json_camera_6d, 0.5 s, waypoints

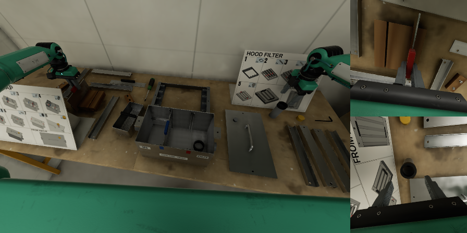R 549 -95 675, 1 59 81, -5 81 -59, 72. L -558 -168 783, 0 59 80, -99 -8 6, 12. Base. Head 3 53. Camera 640, 0 -59 -80
{"right": {"position": [0.549, -0.095, 0.675], "rotation": [0.999, 0.030, -0.036, -0.045, 0.806, -0.591], "gripper": 0.072}, "left": {"position": [-0.558, -0.168, 0.783], "rotation": [-0.102, 0.800, -0.592, -0.995, -0.082, 0.061], "gripper": 0.012}, "base": [0.000, 0.000, 0.000], "head": [0.052, 0.931]}

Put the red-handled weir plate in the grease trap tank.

{"right": {"position": [0.549, -0.095, 0.675], "rotation": [0.999, 0.030, -0.036, -0.045, 0.806, -0.591], "gripper": 0.072}, "left": {"position": [-0.559, -0.282, 0.628], "rotation": [-0.102, 0.799, -0.592, -0.995, -0.080, 0.063], "gripper": 0.000}, "base": [0.000, 0.000, 0.000], "head": [0.053, 0.931]}
